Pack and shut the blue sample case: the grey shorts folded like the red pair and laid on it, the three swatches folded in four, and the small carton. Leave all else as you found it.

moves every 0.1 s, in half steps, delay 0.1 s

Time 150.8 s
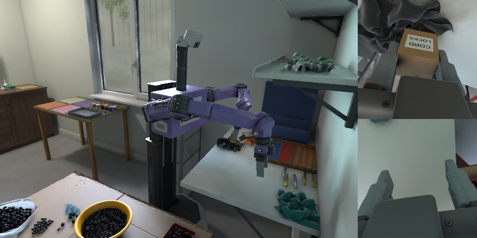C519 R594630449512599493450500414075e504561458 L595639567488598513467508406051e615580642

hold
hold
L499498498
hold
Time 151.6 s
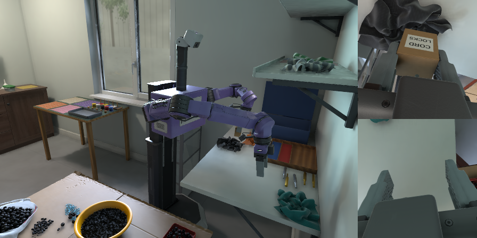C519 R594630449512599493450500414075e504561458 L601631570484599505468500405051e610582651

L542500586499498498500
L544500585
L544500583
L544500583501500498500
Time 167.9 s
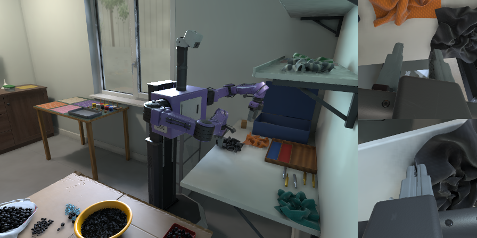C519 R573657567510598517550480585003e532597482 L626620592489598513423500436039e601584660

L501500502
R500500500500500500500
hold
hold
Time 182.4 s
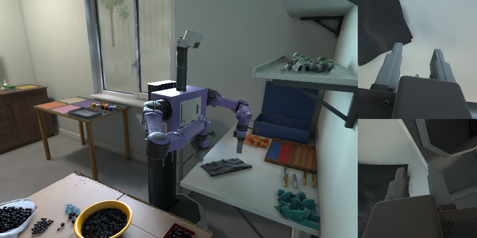C519 R531653513496600502434496575030e481600446 L595653538494599484525517595041e618609628

R512482476498538501500e488484495 L531448469510464499500e517482448
R513484473498542499504 L532446466512460499511e518476443
R514486475499542498500 L532446466512460499500e516470439
R514486475498542499500 L532446466512460499511e515462442
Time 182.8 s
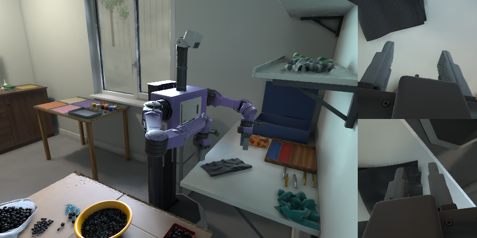C519 R533650509497600502453497588034e480596445 L600643533497599489504511599063e620605620

R514486475498542499500 L532446466512462499500e512460447
R513486473498542499500 L532446466510462497510
R514486475498542499500 L532446466510462497500
R514486475498542499503 L529448469510462497500
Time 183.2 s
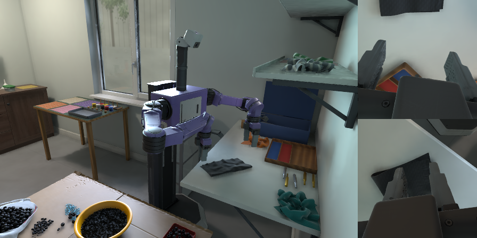C519 R536647504498600501477498597034e477593444 L606634527499600496480504598084e623598610

R514484475498542499500 L521464478508474500500
R514484475498542499500
R514484475498542499500e491488496
R513486478499542498500
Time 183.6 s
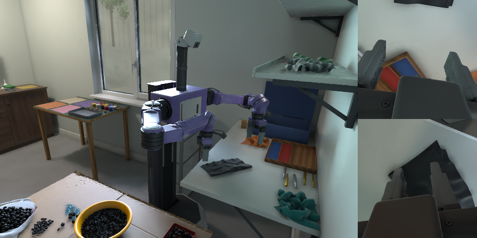C519 R538645500499600500503500600037e476589444 L610628523500600500467500594084e624591604

R511490480499542498500
R508494485499542498503
R505498488498540501500 L500498500
R504498491500540500500
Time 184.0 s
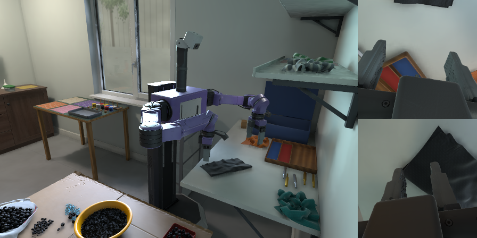C519 R540643497500600500529500596040e475587444 L610628523500600500467500594084e624591604

R504498493500540500500
R504498493500542500500e500498500
R504498491500542500500
R504498491500542500500
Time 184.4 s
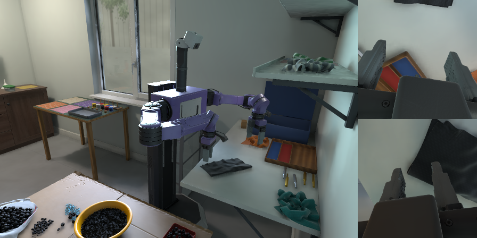C519 R541643495500600500552500586040e474585444 L610628523500600500467500594084e624591604

R504500491500542500500
R506498492500542500500
R506498492500542500500
R504498493500540500503
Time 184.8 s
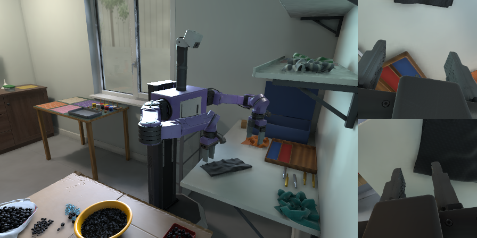C519 R542642494500600500572500569040e474584444 L610628523500600500467500594084e624591604

R504498491500540500500
R504498491500540500500
R504498491500542500500e498494501
R504498493500540500500e498494501
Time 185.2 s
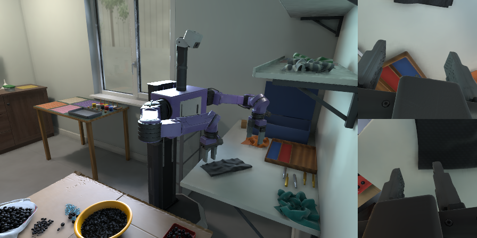C519 R543642492500600500587500549043e474581444 L610628523500600500467500594084e624591604

R503498495500528500500
hold
hold
hold
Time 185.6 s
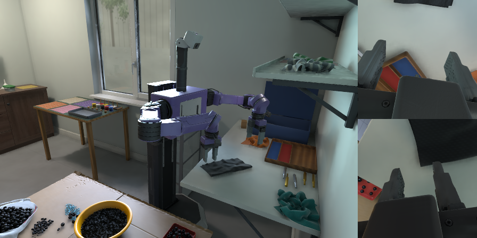C519 R543642491500600500594500535043e474580444 L610628523500600500467500594084e624591604

R498526515501498498496 L508496508500494500500
R496552530502496493491 L517492516500490500497
R493572543504494491500e507548496 L523486523500486500500
R493574543503494489500e504554501 L523486523500486500500
R494572531 L523486523500486500500
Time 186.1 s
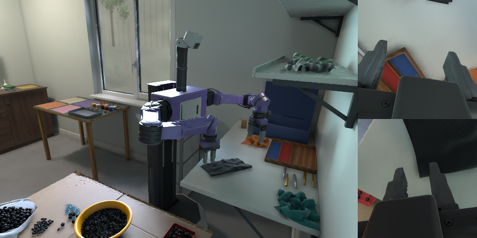C519 R543649495503600501593497537034e474584444 L612627525500600500462500593081e624590606

R496568516 L523486523500486500500
R499548502 L523486523500486500500e500494521
R500528500 L525486522500486500500e499498519
R501514498 L525486522500486500497
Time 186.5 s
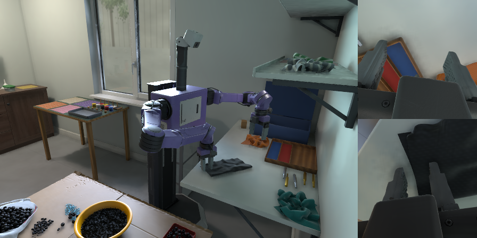C519 R542661499506600502592493538034e475592444 L616624529500600500454500589081e624588611

R500510500500500500493 L523484523500486500500
R504508501501500498500 L523484523500486500500
R509506504501500496492 L523486523502486499500
R512506505503500495500 L525488522502486499500
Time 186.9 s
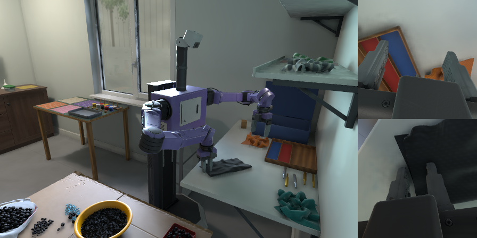C519 R542663499506600502592493538027e475593444 L620622533500600500448500585078e624587615

R514506505502500493491 L527488522500486500497
R514506505502500493500 L527488522500486500500
R512506505502500493494 L525488522500486500500
R512506505503500495494 L516490514
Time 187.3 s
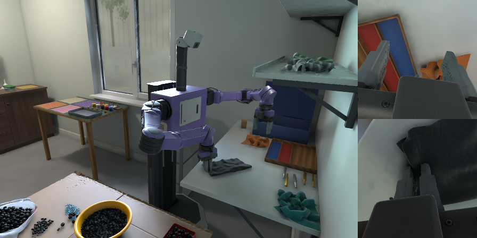C519 R544663500510599503592490538012e475593444 L624619538500600500440500580075e623585619

R511506503503500495500
R509506502
hold
hold
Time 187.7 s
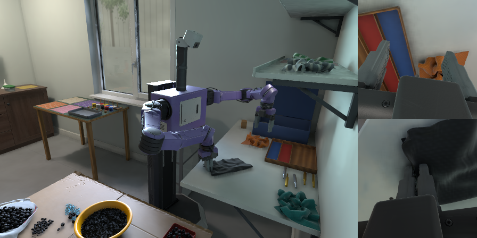C519 R545662500513599505591486538008e475594444 L626618540500600500436500577075e623584620

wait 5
L502500499
hold
hold
R502484501499500504500
R507462504498502509500e525476499
R516444506497502511500e543468505
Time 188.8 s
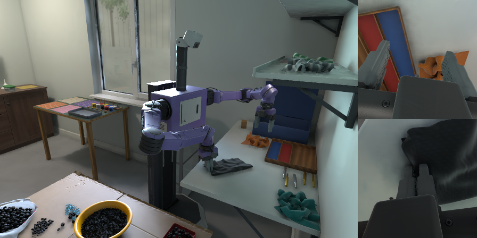C519 R545662501513599505591486538006e475593444 L626618540500600500437500577075e623584620

R525442510495502512500 L502502499e500506500
R532444512495500512500
R535454513495500512500
R527468509
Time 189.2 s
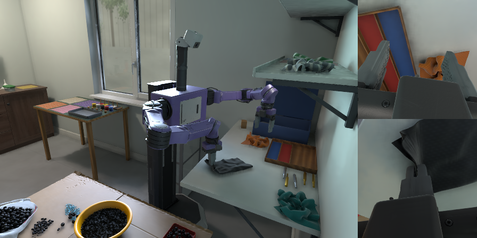C519 R549652502506600502592494538003e484588445 L627618539500600500436500577075e623585620

R514484506
R502496501
hold
hold
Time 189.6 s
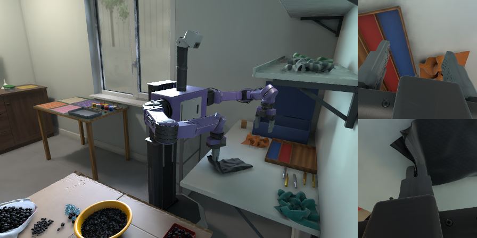C519 R553648503502600501593498538003e490584447 L627618539500600500436500577075e623585620

hold
hold
hold
R519488507499500504500 L507496511500498500500
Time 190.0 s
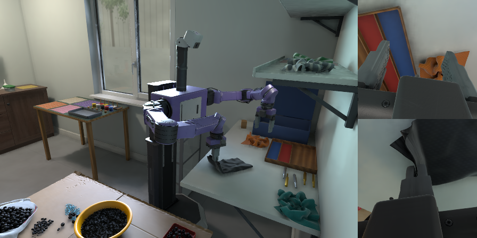C519 R553648503503600501593497538003e489584447 L627618539500600500436500577075e623585620

R539476514496500507500 L514492521500496500500
R558468523495502512500 L521488530500494500500
R565472526495502512500 L524490533500494500500
R568480527497502511500e581480544 L521488532500494500500
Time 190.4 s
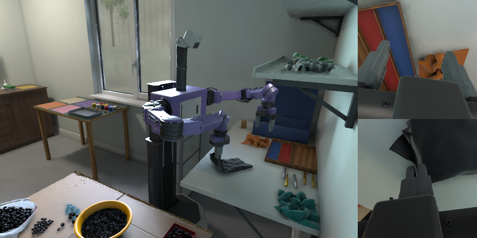C519 R558645505499600499593501538003e497580450 L629617542500600500435500576075e622584623

R569486525496500509500e577488547 L521488530500494500500
R570494526496500509500e576496551 L518488528500494500500
R570500526494500510500e573500554 L521488530500494500500
R570510528495502512500 L521488532500494500500
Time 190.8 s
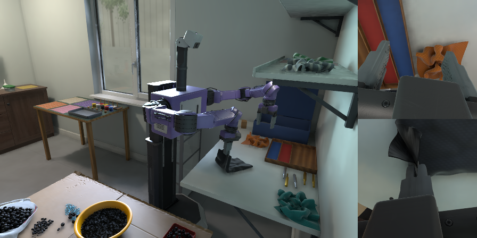C519 R570642510492600497593509537003e511577458 L632615548500600500432500574075e621583627

R568516527495502512500 L521490530500494500500
R563524524496502509500 L514494519
R558530521496500509500 L507496509
R551536519496500509500
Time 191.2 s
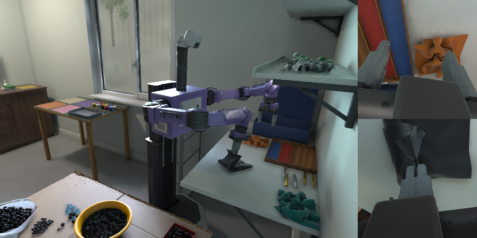C519 R582644515484598494592517535003e524578470 L636613553500600500430500571075e620583631

R546540516494500510500e544534561
R539546514494500510500
R530550512494500510500
R521554509494502510500
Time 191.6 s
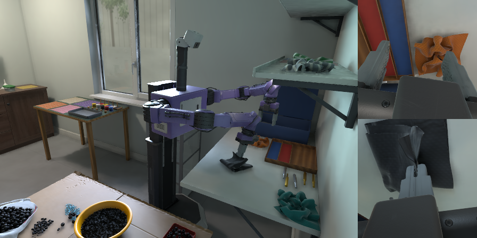C519 R591651518477597491591524535003e532583481 L636613553500600500430500571075e620582631

R514552505496502509500
R507536502
R502518499499500502500
hold
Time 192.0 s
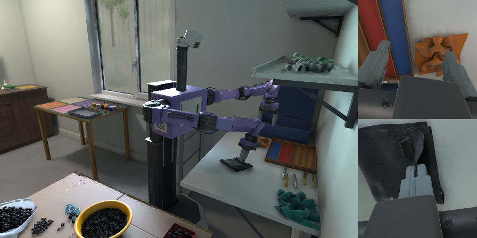C519 R594660520471595489589531533003e536589489 L636613553500600500430500571075e620582631

hold
hold
hold
hold
R507500502
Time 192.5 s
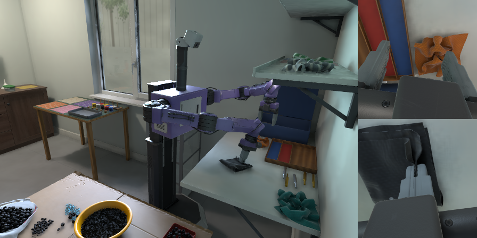C519 R594660519471595488589531533003e536589490 L636613553500600500430500571075e620582631

R511502503500500500506
R512502505
R510502506500500500510
R509500504
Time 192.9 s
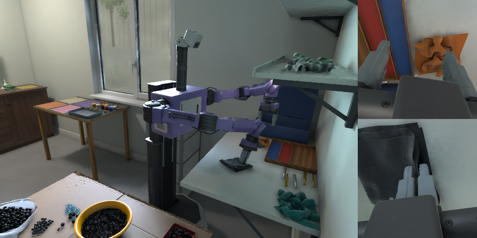C519 R596660520471595488589531533015e537590492 L636613553500600500430500571075e620582631

R509500504500500500507
R509500502
R509500504501500498500
R516500506505500488500
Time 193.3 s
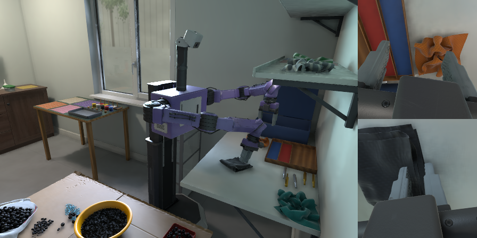C519 R597660521471595488589531533022e538590494 L636613553500600500430500571075e620582631

R524502510508500477500e493504473
R530502510510500470500e485506461
R530498510510500470504
R523482508509500479500
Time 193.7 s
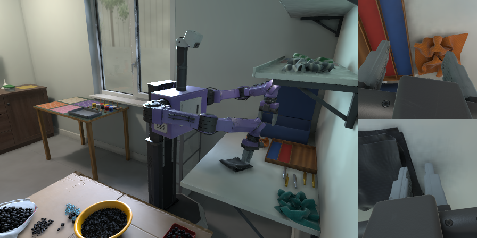C519 R601661522481598492592521534022e537591491 L636613553500600500430500571075e620582631

R516464506505500488504
R509452504
R506450498
R495456474499508498500
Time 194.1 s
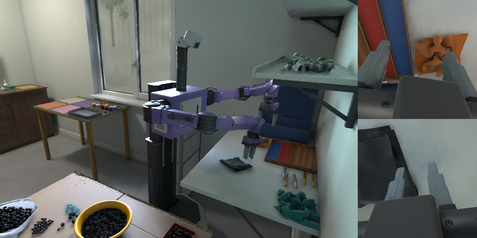C519 R604655523491599496593510535030e535588487 L636613553500600500430500571075e620583631

R485464446501516496503e473478447
R476468421501522496500e462478432
R474470414503524495500e455484427
R474470414500524494500
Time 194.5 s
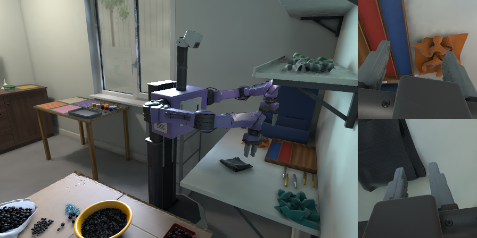C519 R602648514493600497596508526033e532584480 L636613553500600500430500571075e620582631

R475470416500524494503
R473470418500524494500
R473468416503524495500 L495500497500498500497
R475468416502524493500e447486450 L473506487500486500497e504504493
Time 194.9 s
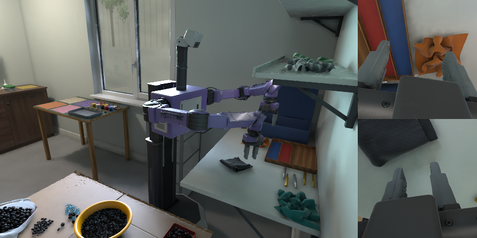C519 R598643499497600499599503511036e523580469 L636613553500600500430500571075e620582631

R476472413501524496500e448490456 L449512475500474500500e504502484
R483482409499526496500e457496466 L430516465500464500500e507500479
R490490403499530498503e468498476 L425516463500460500500e508492477
R496496397500532500500e476502482 L423516463500460500500e508494469
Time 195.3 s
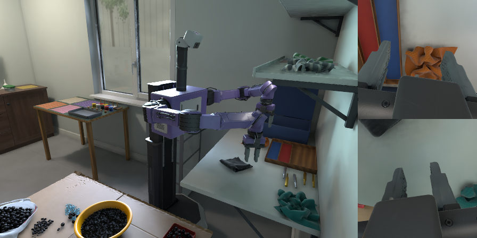C519 R594638483500600499600500496036e514578460 L627615548500600500419500559072e620582629

R496500397500534500500 L425516463501460502496
R498502397500534500500 L425516463501462502500
R496500397500534500500 L425516463500460500500
R498498397500534500500 L423516463500460500500
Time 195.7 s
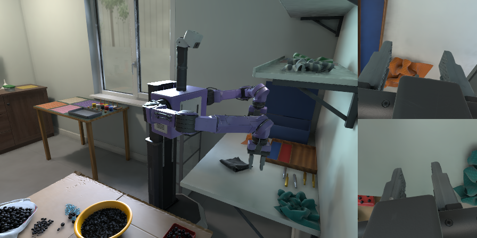C519 R594638465500600500597500475039e510578457 L614618542500600501407500538068e622581624

R496498397500534500500e499506498 L423518463500462500496
R498500397498534501500e505514503 L425522463499462502500
R498502403498532501500 L425528463498464501500
R498502432498522501500 L425532463498464501500e503504443
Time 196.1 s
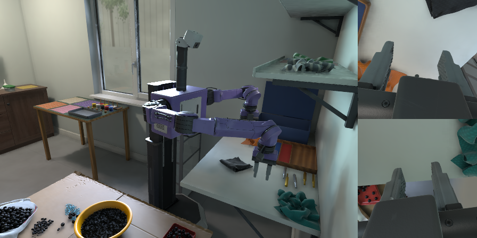C519 R593638449500600500591500458039e510579457 L602621536500600501402500517064e623578615

L425534463500466500497
L425534463501466502500
R500498500 L426532464501466502500
L425532463498466501500e492496434
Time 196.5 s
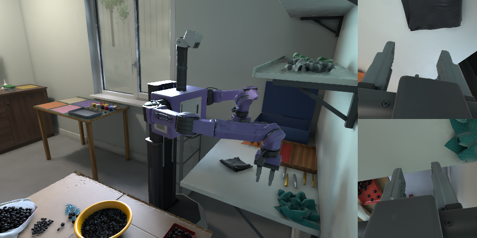C519 R593638440499600500586500449039e511580458 L588627528500600501400500493061e623578605

L425532463498466501497e490500432
L423534463498466501500e484500426
L430532465500466500500e483498430
L450522476500476500500
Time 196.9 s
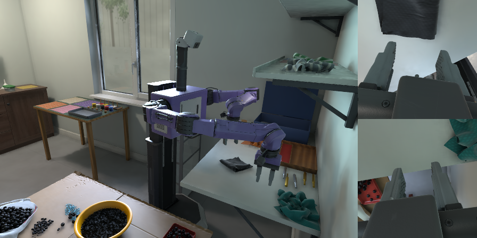C519 R593638440500600499586500449039e511580458 L574633521500600500404500472058e622577592

hold
hold
hold
hold
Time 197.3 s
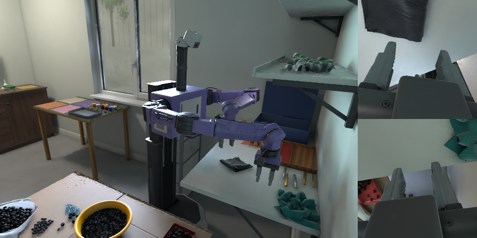C519 R593638440500600499586500449039e511580458 L570635519500600501407500464058e620577585

hold
hold
L498498501
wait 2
L508524490490498492496
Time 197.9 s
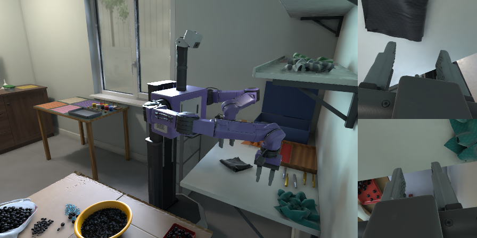C519 R593638440500600499586500449039e511580458 L570635519500600500406500465058e620577586

L513548478480494487491
L519568470472490483500e505540503
L518568468472490481496e504542499
L519568470471490479500e503548497
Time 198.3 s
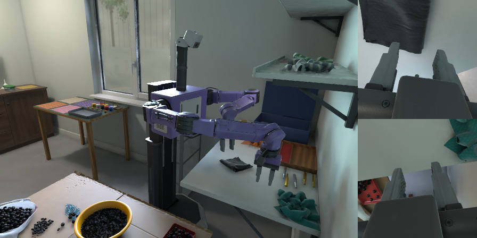C519 R593638440500600499586500449039e511580458 L572642516506599492408503462049e620580586

L517566470472490481500
L511568480480494487500
L506566490490496492500
L501548498
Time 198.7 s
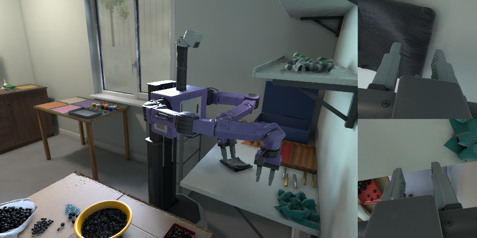C519 R593638440500600499586500449039e511579458 L575654511518596477411507456045e620588585

L499530498
L500514500
L500510500500500500490e501512502
L505506503499500498500
